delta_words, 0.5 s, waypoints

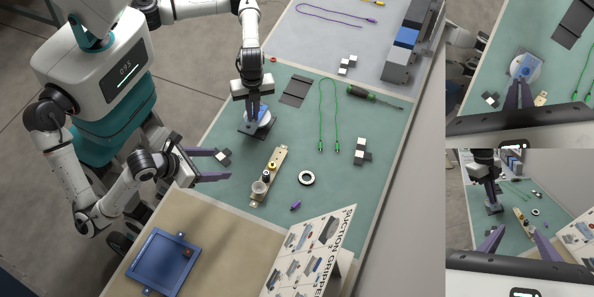R -82 1066 698, 66 63 40, 52 0 -85, 80. L 24 1159 938, 0 100 0, 98 0 19, 8. Base. Camera 1243, -5 82 57, 100 6 0

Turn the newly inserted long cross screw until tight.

R right 0 L up 2 cw 1 open 15 B500500500
